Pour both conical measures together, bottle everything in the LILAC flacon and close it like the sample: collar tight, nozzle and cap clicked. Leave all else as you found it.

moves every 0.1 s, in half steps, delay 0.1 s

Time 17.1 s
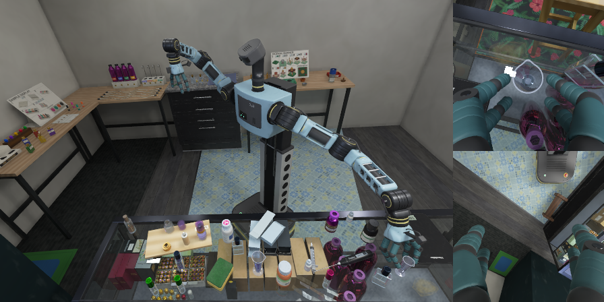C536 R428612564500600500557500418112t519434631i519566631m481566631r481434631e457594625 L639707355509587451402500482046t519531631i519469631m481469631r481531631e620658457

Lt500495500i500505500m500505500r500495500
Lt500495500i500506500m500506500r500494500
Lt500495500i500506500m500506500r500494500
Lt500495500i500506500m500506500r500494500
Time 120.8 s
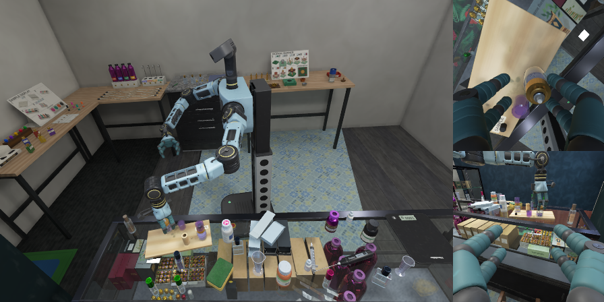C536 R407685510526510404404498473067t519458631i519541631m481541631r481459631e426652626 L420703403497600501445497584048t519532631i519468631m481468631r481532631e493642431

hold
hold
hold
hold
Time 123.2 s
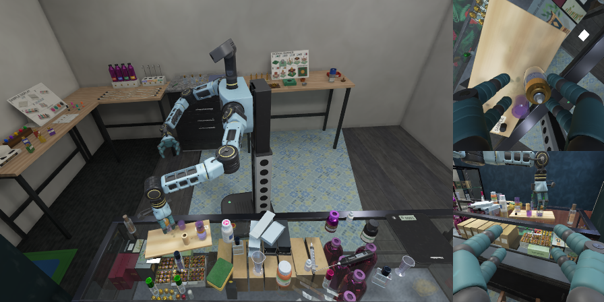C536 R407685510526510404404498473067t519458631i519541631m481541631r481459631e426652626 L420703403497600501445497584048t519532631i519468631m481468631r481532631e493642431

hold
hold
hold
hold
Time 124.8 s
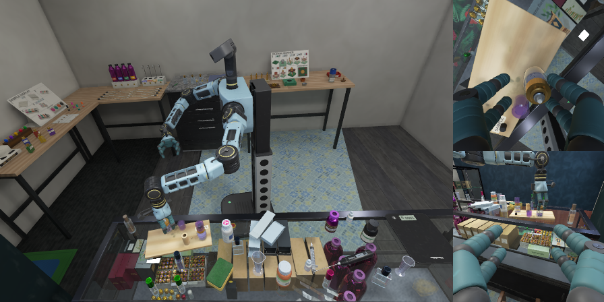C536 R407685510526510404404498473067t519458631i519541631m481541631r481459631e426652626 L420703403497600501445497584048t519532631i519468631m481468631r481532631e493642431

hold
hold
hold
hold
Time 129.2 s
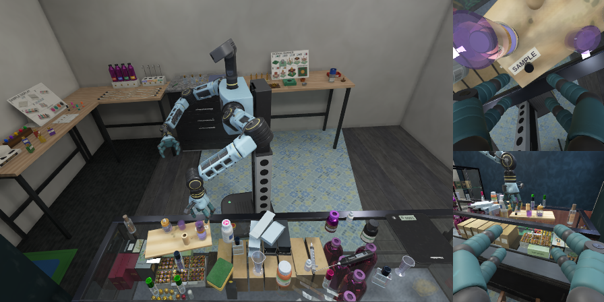C536 R407685510526510404404498473067t519458631i519541631m481541631r481459631e426652626 L458705414500600500413500550048t519532631i519468631m481468631r481532631e524616436

hold
L502498501
hold
L500500500
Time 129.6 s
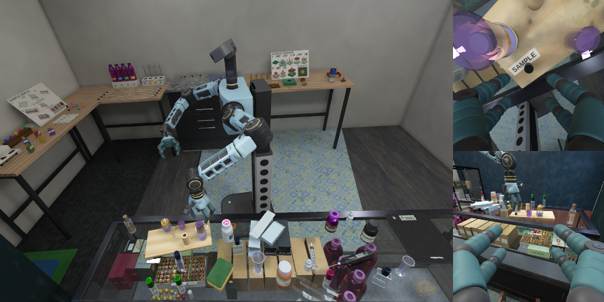C536 R407685510526510404404498473067t519458631i519541631m481541631r481459631e426652626 L458705413500600500413500550048t519532631i519468631m481468631r481532631e524616436

hold
hold
hold
L503498503
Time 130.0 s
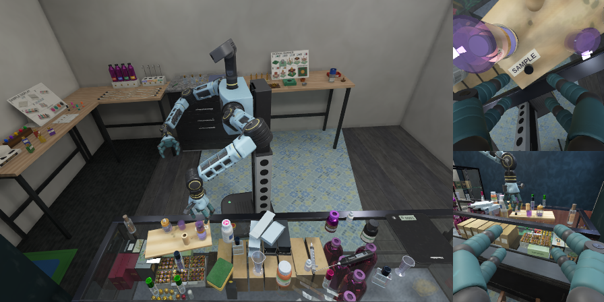C536 R407685510526510404404498473067t519458631i519541631m481541631r481459631e426652626 L458705413500600500413500550048t519532631i519468631m481468631r481532631e523616436

hold
hold
hold
hold
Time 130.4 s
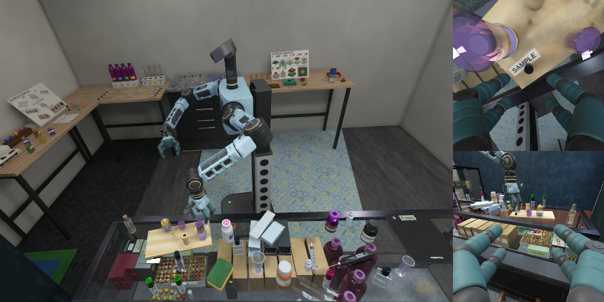C536 R407685510526510404404498473067t519458631i519541631m481541631r481459631e426652626 L458705413500600500413500550048t519532631i519468631m481468631r481532631e523616436

L501500503t500498500i500501500m500502500
L501508503t500489500i500511500m500511500r500489501
L501520503t500496499i500506499m500506499r500495500
L501530503t500496500i500504500m500504500r500497500
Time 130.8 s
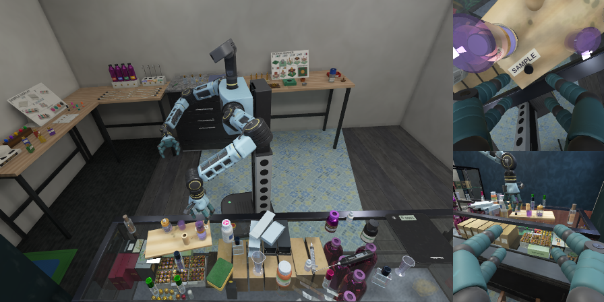C536 R407685510526510404404498473067t519458631i519541631m481541631r481459631e426652626 L458706413500600500413500550042t519528632i519470631m481471632r481530631e523617436

L501538503t500496500i500505500m500505500r500495500
L501534503
L501526503
L502514501t500495498i500506498m500507498r500494498
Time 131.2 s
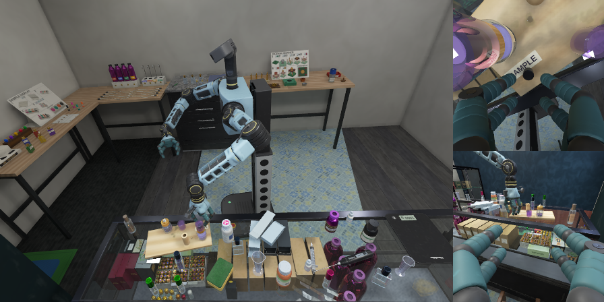C536 R407685510526511404404498473067t519458631i519541631m481541631r481459631e426652626 L458712413500600500413500550029t519522631i519477631m481477631r481523631e521618434

Lt500499500i500501500m500501500r500499500
hold
hold
hold
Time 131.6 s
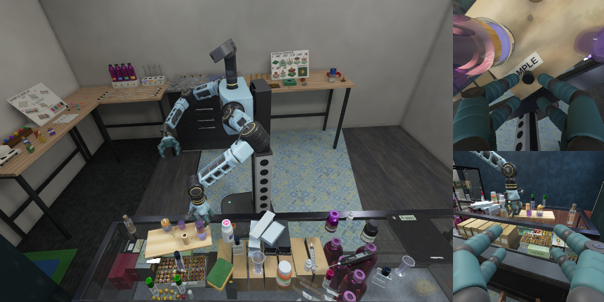C536 R407685510526510404404498473067t519458631i519541631m481541631r481459631e426652626 L458714413500600500413500550024t519520631i519480631m481481631r481520631e520619434

hold
hold
hold
hold
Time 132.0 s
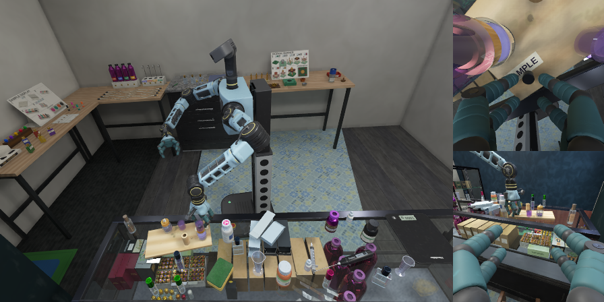C536 R407685510526510404404498473067t519458631i519541631m481541631r481459631e426652626 L458714413500600500413500550025t519520631i519479631m481480631r481521631e520619434

hold
hold
hold
hold
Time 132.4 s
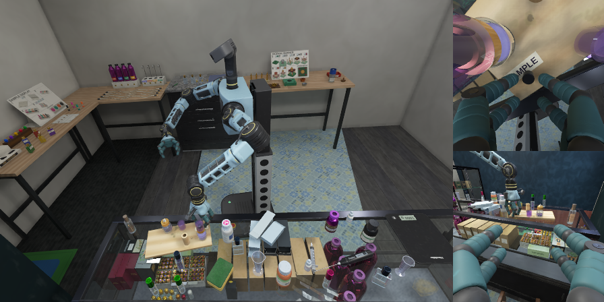C536 R407685510526510404404498473067t519458631i519541631m481541631r481459631e426652626 L458714413500600500413500550025t519520631i519479631m481480631r481521631e520619434

Lt500494500i500505500m500506500r500495500
hold
Lt500494500i500505500m500506500r500495500
Lt500494500i500505500m500506500r500495500
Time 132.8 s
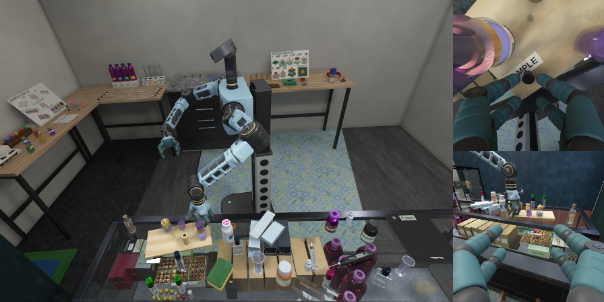C536 R407685510526510404404498473067t519458631i519541631m481541631r481459631e426652626 L458714413500600500413500550018t519516631i519482631m481483631r481518631e520619434

Lt500494500i500505500m500506500r500495500
Lt499500500i500500499m500506500r500495500
Li500500499m500506500r500495500
Lm500506500r500495500
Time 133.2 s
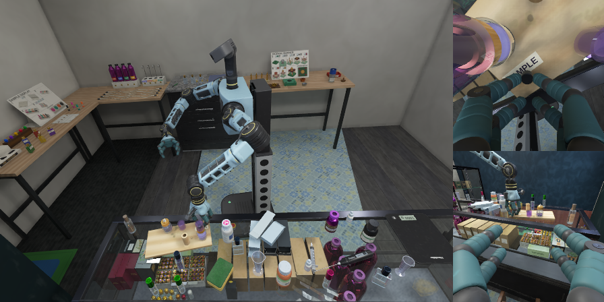C536 R407685510526510404404498473067t519458631i519541631m481541631r481459631e426652626 L458714413500600500413500550013t519513632i519484632m481490631r481512631e520619434

Lt500500499r500495500
Lr500495500
Lt500490496i500513495m500513493r500488494
Lt500480491i500528486m500528482r500473483
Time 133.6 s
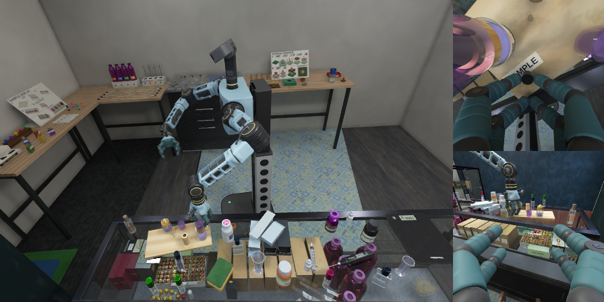C536 R407685510526510404404498473067t519458631i519541631m481541631r481459631e426652626 L458714413500600500413500550015t518514631i519483631m481494632r481508632e520619434

Lt500472484i500539474m500538468r500463470
Li500539473r500464470
L501490503
L503472503
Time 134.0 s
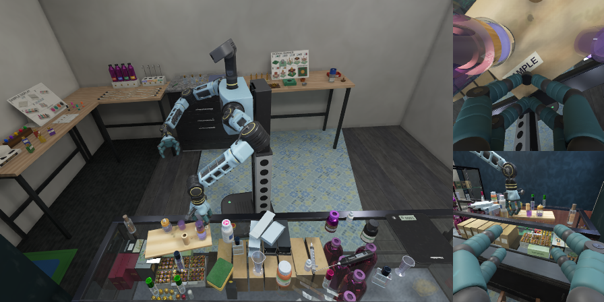C536 R407685510526510404404498473067t519458631i519541631m481541631r481459631e426652626 L458714413500600500413500550009t518510630i519485630m481496631r481506630e520619434

L501446503
L495412502e518486509
L476392501501500498500e511496504
L441390496
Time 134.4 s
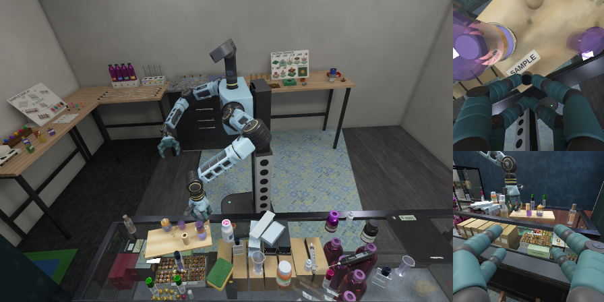C536 R407685510526510404404498473067t519458631i519541631m481541631r481459631e426652626 L457706413500600500413500550009t518510630i519485630m481496631r481505630e523617435

L405408495
L376436492
L366466492
L367494493500498500500
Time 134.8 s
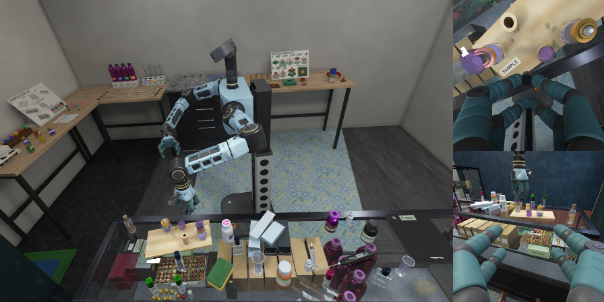C536 R407685510526510404404498473067t519458631i519541631m481541631r481459631e426652626 L443689412501600500414501550009t518510630i519485630m481496631r481505630e516622432

L387514497
L423528500
L458528503
L484520502
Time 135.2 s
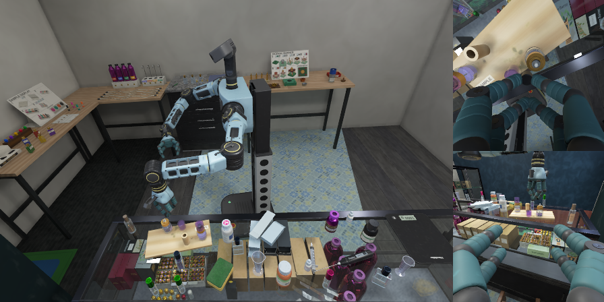C536 R407686510526511404404498473067t519458631i519541631m481541631r481459631e426652626 L422690410501600501413501549009t518510630i519485630m481496631r481505630e496638430

hold
hold
hold
Lt500475486i500540472
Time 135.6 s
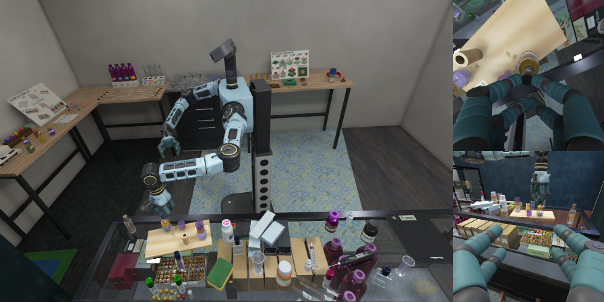C536 R407685510526511404404498473067t519458631i519541631m481541631r481459631e426652626 L420693410501600500413501549009t518510630i519485630m481496631r481505630e494640431

hold
hold
hold
hold
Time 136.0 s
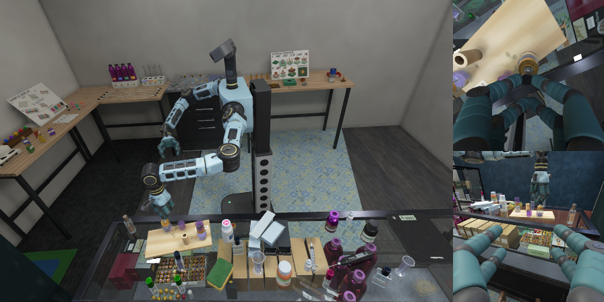C536 R407685510526510404404498473067t519458631i519541631m481541631r481459631e426652626 L420693410501600500413501549009t518510630i519485630m481496631r481505630e494640431

hold
hold
hold
hold
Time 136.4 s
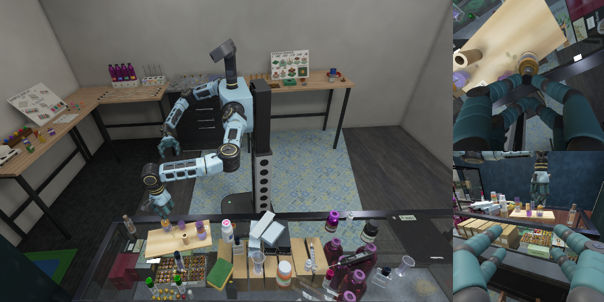C536 R407685510526510404404498473067t519458631i519541631m481541631r481459631e426652626 L420693410501600500413501549009t518510630i519485630m481496631r481505630e494640431

hold
hold
L501498503
L499500502499500502500
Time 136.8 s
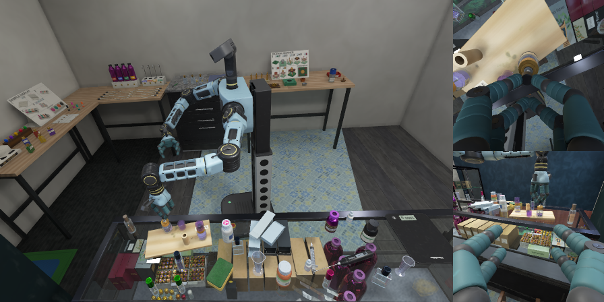C536 R407685510526510404404498473067t519458631i519541631m481541631r481459631e426652626 L420693410501600500413501549009t518510630i519485630m481496631r481505630e494640431

L497502501499502502500
L497504501
L499506502
L501508503
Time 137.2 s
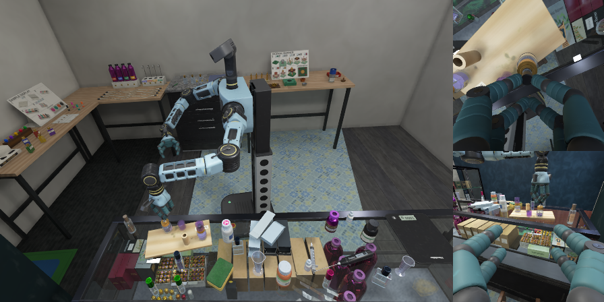C536 R407685510526510404404498473067t519458631i519541631m481541631r481459631e426652626 L419693410500600500413500550009t518510630i519485630m481496631r481505630e494640431

L503510503
L503512503
L503512503
L503512503
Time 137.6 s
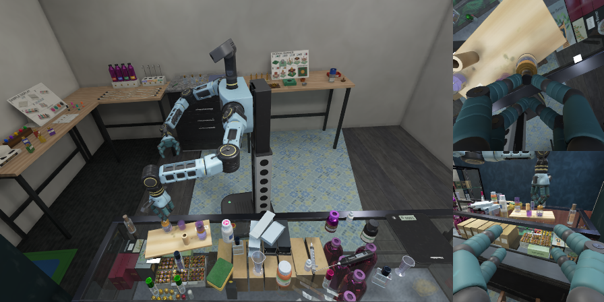C536 R407685510526510404404498473067t519458631i519541631m481541631r481459631e426652626 L419695410500600500414500550009t518510630i519485630m481496631r481505630e494640431

L501516503
L501518503
L501522503
L501526503
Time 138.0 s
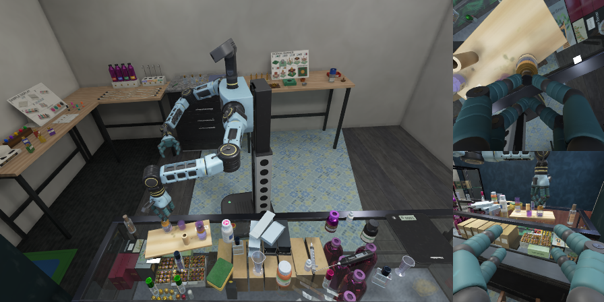C536 R407685511526510404404498473067t519458631i519541631m481541631r481459631e426652626 L420696410499600499413500550009t518510630i519486630m481496631r481505630e494641431

L500524500
Lt501474484i500538474
hold
hold
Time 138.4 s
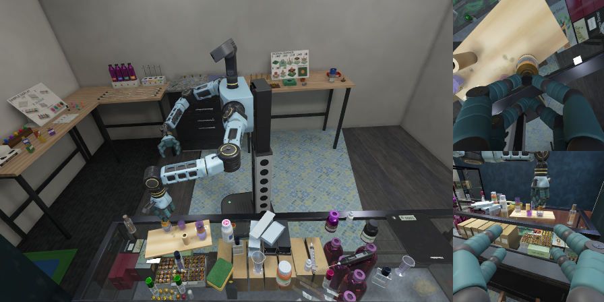C536 R407685511526510404404498473067t519458631i519541631m481541631r481459631e426652626 L420697410499600499413500550009t518510630i519486630m481496631r481505630e494641431

hold
hold
hold
hold
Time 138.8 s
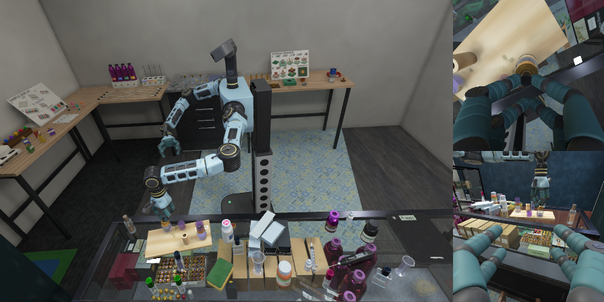C536 R407685511526510404404498473067t519458631i519541631m481541631r481459631e426652626 L420697410499600498413500550008t519509629i519485630m481496631r481505630e494641431

L500510500t500484492i500526487m500525484r500476485
L500506500t500497499i500505499m500505498r500496498
L500504500t500502500i500498500m500498500r500502500
Lt500504500i500497500m500496500r500503500
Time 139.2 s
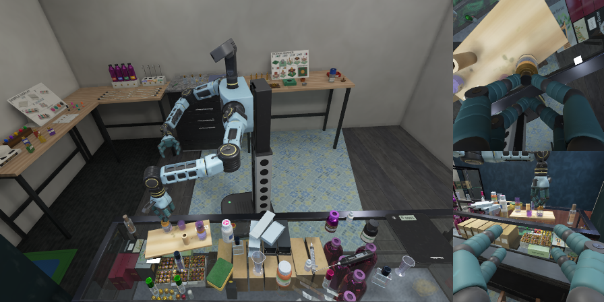C536 R407685511526510404404498473067t519458631i519541631m481541631r481459631e426652626 L419697410499600499413500550010t519510629i519484630m481496631r481506631e493641431

Lt500508501i500493500m500489500r500510500
Lt500511501i500491500m500486500r500511500
Lt500506501i500494501r500510500
Li500500501
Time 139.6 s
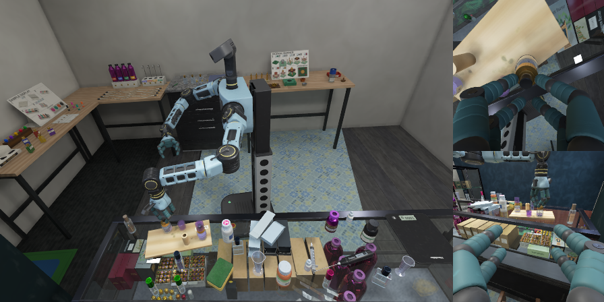C536 R407686510526511404404498473067t519458631i519541631m481541631r481459631e426652626 L419698410500600500413500550024t519518630i519477630m481486631r481515631e493641431

Li500504501
hold
Li500503500
hold
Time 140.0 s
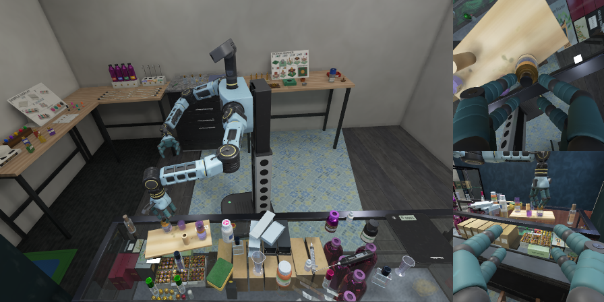C536 R407685510526510404404498473067t519458631i519541631m481541631r481459631e426652626 L419698410500600500413500550026t519520631i519478631m481480631r481520631e493641431

L503498503
hold
hold
hold
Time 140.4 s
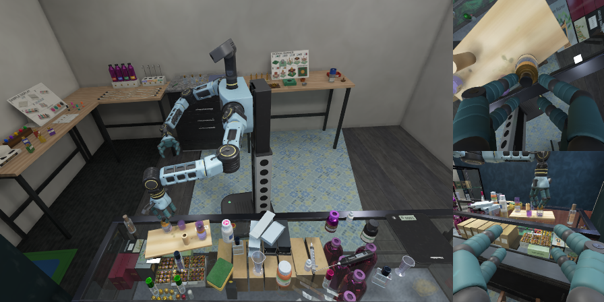C536 R407685510526510404404498473067t519458631i519541631m481541631r481459631e426652626 L419698410500600500414500550025t519520631i519479631m481480631r481520631e494641431

hold
hold
hold
hold
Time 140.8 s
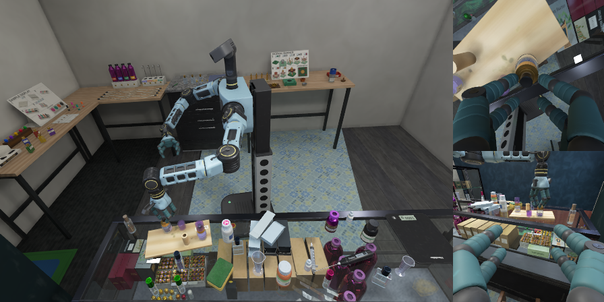C536 R407685510526510404404498473067t519458631i519541631m481541631r481459631e426652626 L419698410500600500413500550025t519520631i519479631m481480631r481520631e494641431

hold
hold
hold
hold
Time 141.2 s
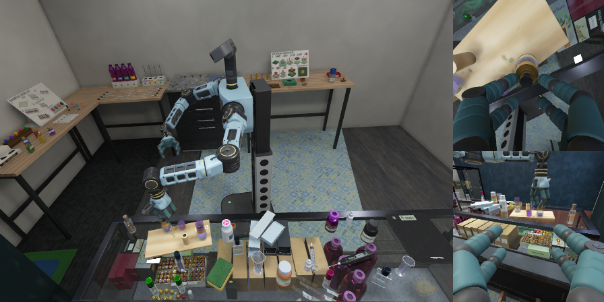C536 R407685510526510404404498473067t519458631i519541631m481541631r481459631e426652626 L419698410500600500413500550025t519520631i519479631m481480631r481520631e494641431

hold
hold
hold
hold
